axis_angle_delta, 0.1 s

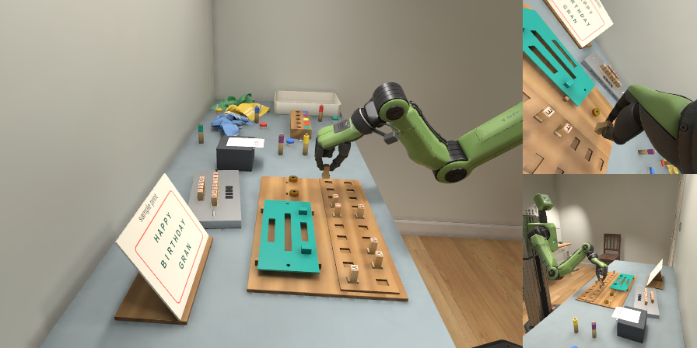R 566 -393 105, -6 -34 -94, 95 -31 6, 1, tips 15 35 124, 16 58 125, 7 44 67, -10 41 58. Base. Camera 980 381 482, -27 -86 -42, -96 29 3

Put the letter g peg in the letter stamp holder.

position: 4.3 -1.3 1.9; rotation: -0.27 -0.30 0.91 2.7; gripper: 0.0; thumb: 0.1 1.4 -0.5; index: 0.2 -1.2 -0.5; middle: 0.0 0.0 -0.3; ring: 0.0 0.1 -0.1
base: 0.0 0.0 0.0
